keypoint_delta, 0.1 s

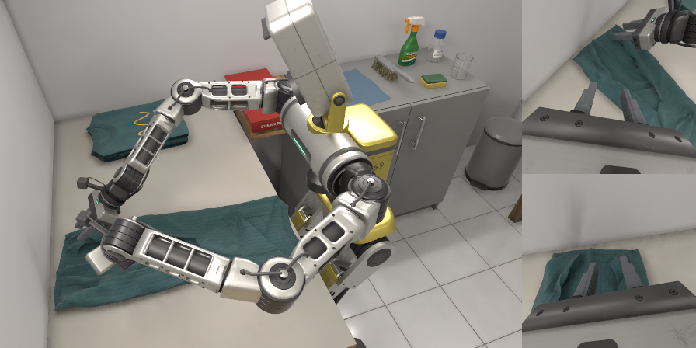R -503 885 730, -70 64 -32, -41 0 91, 40. L -341 758 552, -43 81 40, 67 0 74, 44. Base. Camera 1748, -1 68 73, 100 1 0

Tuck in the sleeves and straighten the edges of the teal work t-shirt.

R493504498503500497500500496 L500500500 B500500500
